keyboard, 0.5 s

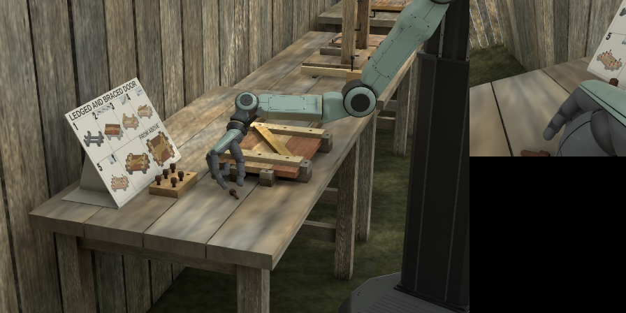R -19 831 1949, 25 80 -55, -91 0 -42, 15, tips 19 33 149, 20 80 150, 8 53 89, -13 48 80. Base. Camera 870, 0 36 93, 100 1 0

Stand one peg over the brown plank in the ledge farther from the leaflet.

> f20 w1 e1 x1 thumb 0 1 0
